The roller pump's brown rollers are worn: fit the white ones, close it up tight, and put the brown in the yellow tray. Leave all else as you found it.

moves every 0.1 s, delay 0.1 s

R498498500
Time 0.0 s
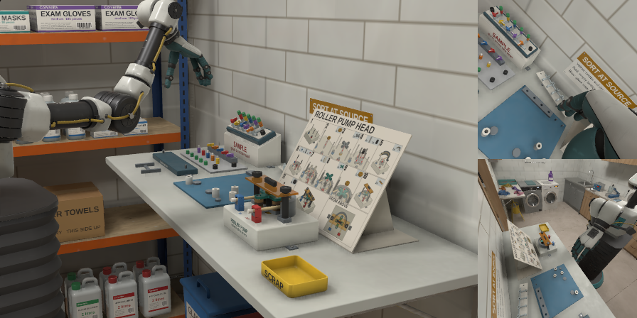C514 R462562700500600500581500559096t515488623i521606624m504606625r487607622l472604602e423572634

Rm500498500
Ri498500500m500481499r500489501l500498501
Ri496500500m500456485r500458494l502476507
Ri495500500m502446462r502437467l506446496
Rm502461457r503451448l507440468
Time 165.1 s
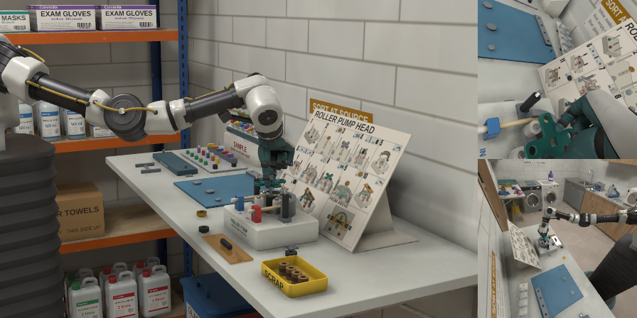C514 R519613620500600499534501594017t515525624i515568625m506545562r489543556l478542551e435571609

R497512500
R497512501
R497511501
R497506500
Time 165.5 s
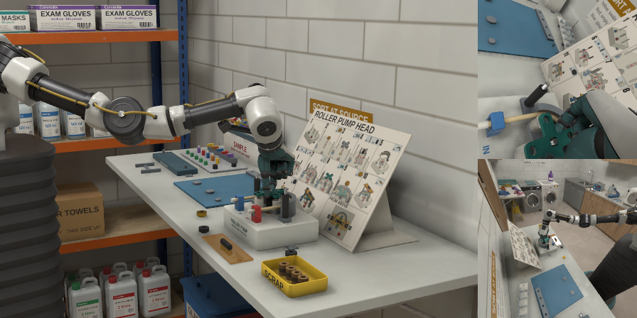C514 R519619620500600500535501594017t515525624i515568625m506545562r489543556l478542551e435573609

hold
hold
hold
Rt501514497i502485496
R497498501t501506499i501494499
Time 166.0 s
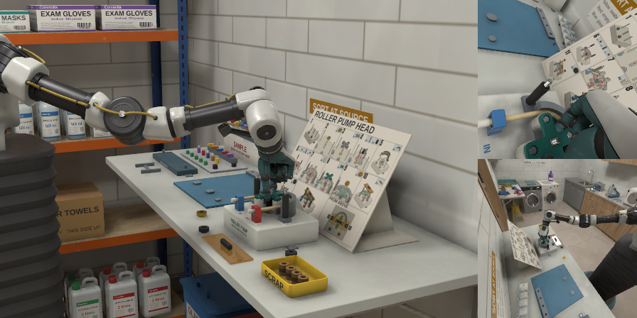C514 R519620620500600500535500594017t515525624i515568625m506545562r489543556l478542551e435573609

Rt500499500i500501500
Rt500498500i500503500
Rt500497500i500503500
hold
hold
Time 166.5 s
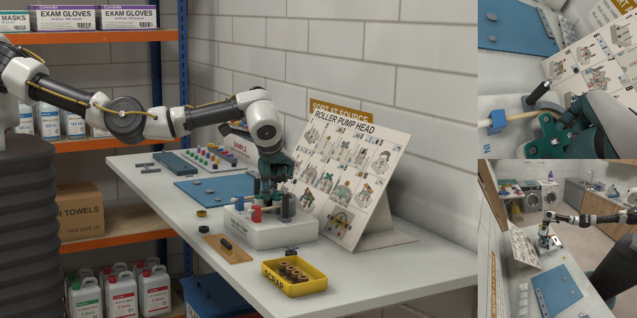C514 R519620620500600500535501594022t515522624i515572625m506545562r489543556l478542551e435573610

Ri500501500m500499503r500498502l500499502
R497496500m500498507r500499504l501498503
R497490500m500499509r500498507l501498506
R496482501l500500504
R495473503500503500500m500500505r500500504l500500502
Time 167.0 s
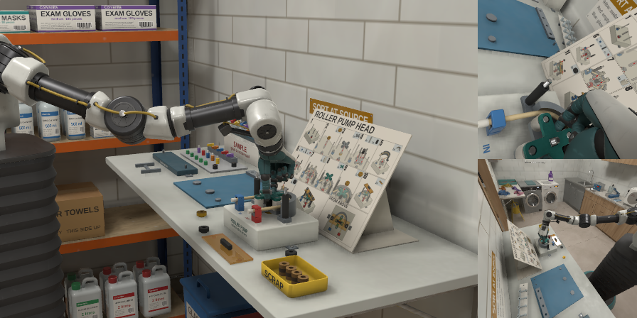C514 R519619620500600500535501594022t515521624i515573625m506543569r490541560l478540555e435572610

R492466507500506500500m500500502r500500502l500500502
R487468514500508499500m500500502r500500502
R482476522501510500500
R479482527501511500500r500500501l501500501
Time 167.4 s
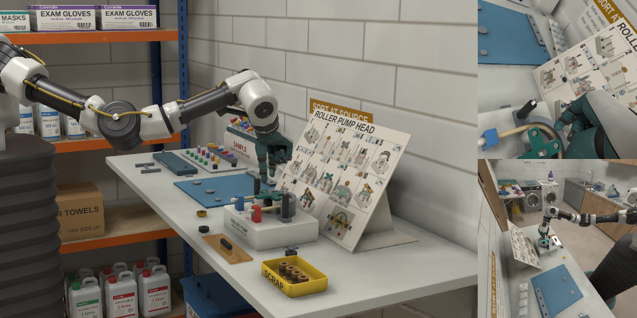C514 R517608623500600499541501591022t515521624i515573626m506543573r490541564l478540558e431575602

R475488529501514500500r500499501
R469497530500516500500
R464503531500517501500l500499501
R460511529501520500500
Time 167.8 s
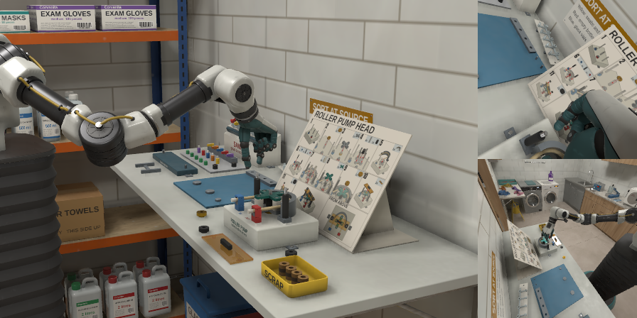C514 R507604634501600499558501581022t515521624i515573626m506543574r490540566l479540559e423580590

R456518526501522500500
R453527522501523500500l501500500
R453535519501523501500
R458542517501522501500
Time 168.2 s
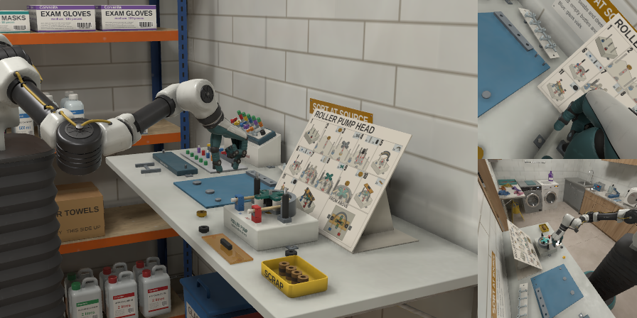C514 R490611645501600499580500560022t515521624i515573626m507543574r490540566l478539560e412582579

R466544514501519500500
R477538511500514500500
R486529508499508501500
R493517505499504500500
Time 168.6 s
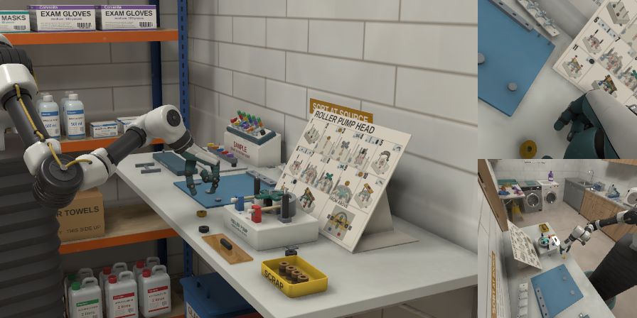C514 R475629651500600501593499537022t515521624i515573626m507543574r490540566l479539560e397605588

hold
hold
hold
hold
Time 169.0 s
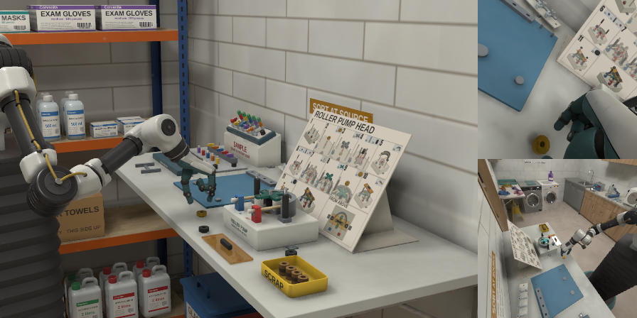C514 R474633652500600500594500533022t515521624i515573626m507543574r490540566l479539560e393610593

hold
R500499502
R501499502
R501499502
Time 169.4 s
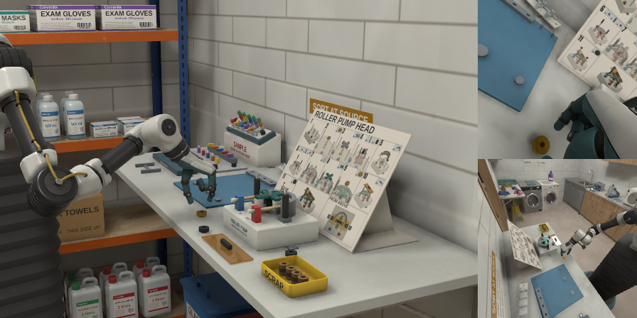C514 R474633652500600500594500533022t515521624i515573626m507543574r490540566l479539560e393610593

hold
hold
R500507501
R500516501
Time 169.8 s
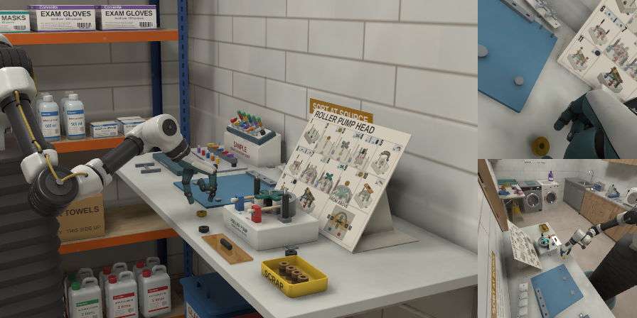C514 R474634652500600500594500533022t515521624i515573626m507543574r490540566l479539560e394611594

R499520501
R499517501500500500500
R499510501
hold
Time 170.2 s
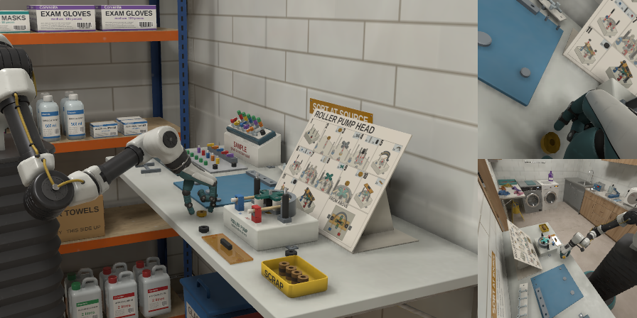C514 R474642652500600500594500533022t515521624i515573626m507543574r490540566l479539560e390614596

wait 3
Rt500505500i500494500
hold
Ri500494500
Rt500504500i500494500
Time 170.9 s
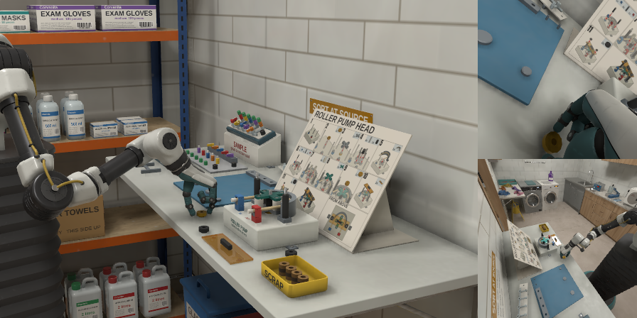C514 R474642652500600500594500533017t515525624i515569626m507543574r490540566l479539560e390614597

Rt500504500i500494500
Rt500501500i500497499
Rt501507498i502492497m500500499r500500499l500500499
Rt501513496i502486495m500500497r500500497l500500497
